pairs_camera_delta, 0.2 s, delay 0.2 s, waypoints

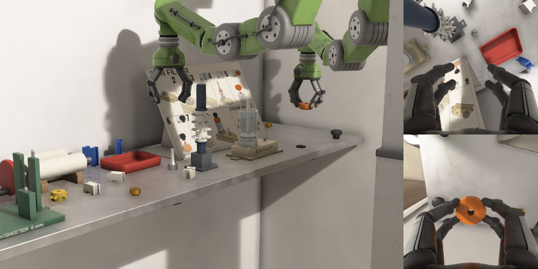R 372 -109 2230, 0 98 21, -83 -12 55, 37, tips 19 -26 146, 18 27 145, -18 28 145, -18 -27 146. L -95 -108 1850, 0 98 20, -96 6 -26, 60, tips 18 38 147, 18 -38 147, -18 -37 147, -18 37 147. Base. Camera 466, 0 -98 -20

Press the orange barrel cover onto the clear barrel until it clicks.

R: position x=-64 y=-29 z=-92 rotation rx=-0.9 ry=-23.2 rz=-4.9 grip=-15 thumb thumb_x=-1 thumb_y=+31 thumb_z=-14 index index_x=+0 index_y=-44 index_z=-22 middle middle_x=+0 middle_y=-45 middle_z=-22 ring ring_x=+0 ring_y=+45 ring_z=-23 | L: position x=+0 y=+0 z=+1 rotation rx=+0.1 ry=+0.2 rz=+0.2 grip=+1 thumb thumb_x=+0 thumb_y=+0 thumb_z=+0 index index_x=+0 index_y=+0 index_z=+0 middle middle_x=+0 middle_y=+0 middle_z=+0 ring ring_x=+0 ring_y=+0 ring_z=+0 | base forward=+0 left=+0 turn_left=+0.0
